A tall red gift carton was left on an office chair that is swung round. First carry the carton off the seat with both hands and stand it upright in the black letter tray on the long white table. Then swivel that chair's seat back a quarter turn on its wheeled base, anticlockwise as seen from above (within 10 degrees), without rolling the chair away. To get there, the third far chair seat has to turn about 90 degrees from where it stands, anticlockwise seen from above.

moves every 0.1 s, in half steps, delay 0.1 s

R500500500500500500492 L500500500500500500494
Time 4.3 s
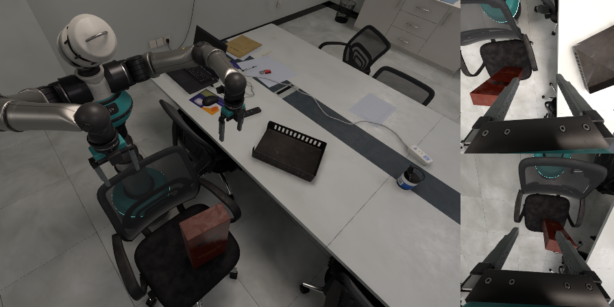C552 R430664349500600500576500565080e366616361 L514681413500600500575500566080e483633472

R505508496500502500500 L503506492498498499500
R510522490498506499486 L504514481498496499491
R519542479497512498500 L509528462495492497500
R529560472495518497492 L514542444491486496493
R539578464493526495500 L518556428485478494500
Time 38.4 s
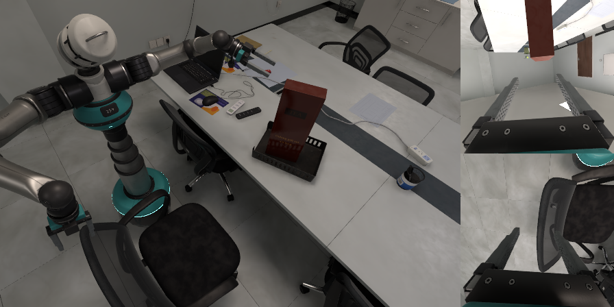C552 R395703313486598485578520559075e342637348 L553644471590528466536500593080e461663533

hold
hold
hold
hold
hold
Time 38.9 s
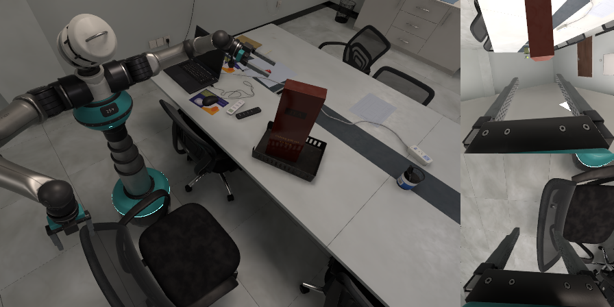C552 R395703313486598485578520559075e342637348 L553644471590528466536500593080e461663533

hold
hold
hold
hold
hold
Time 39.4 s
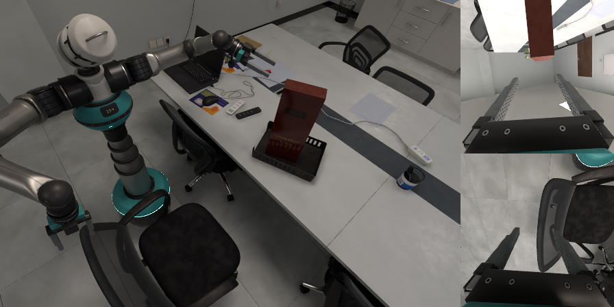C552 R395703313486598485578520559075e342637348 L553644471590528466536500593080e461663533

done
